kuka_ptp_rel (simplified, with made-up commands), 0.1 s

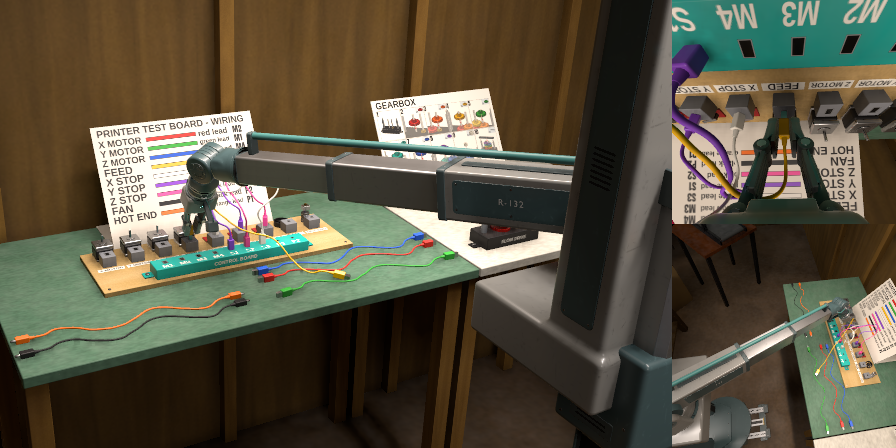R joints -28 82 218 213 -16 -56 33, 946 407 875, 50 0 -87, 0 100 -1, 13. Torso joints 708. Base. Camera -798 1046 1691, 79 -47 -40, -49 -87 4

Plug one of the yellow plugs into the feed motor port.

GRIP(0.3)
